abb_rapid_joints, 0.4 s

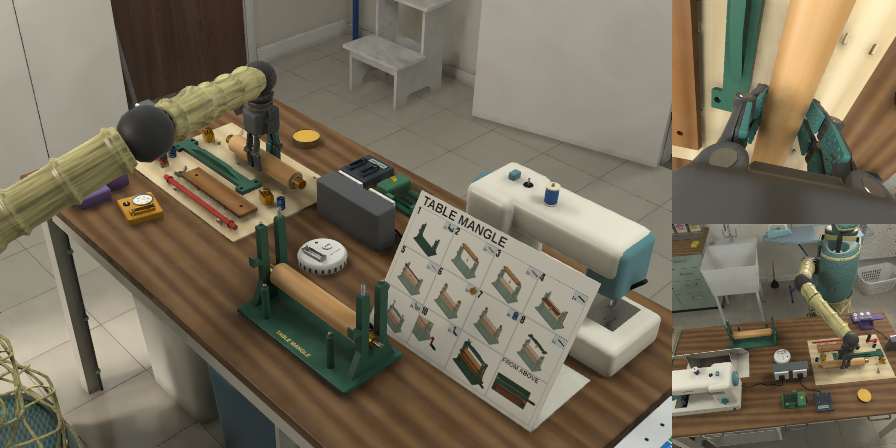R joints 113 -1 58 58 -53 -78 119, 897 147 63, 0 0 -100, 95 32 0, 49. Torso joints 445. Base. Camera 345 -1745 1204, 30 76 -57, 93 -38 -1
MoveAbsJ [112.8,-0.7,57.7,57.8,-52.6,-77.6,118.8], vmax, fine, tool0;
g_MoveTo 49.1;
Set_torso [445.4];
Set_base [0.0,0.0,0.0];

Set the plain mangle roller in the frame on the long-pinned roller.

MoveAbsJ [117.6,1.5,59.3,57.9,-50.8,-82.6,117.2], vmax, fine, tool0;
g_MoveTo 39.3;
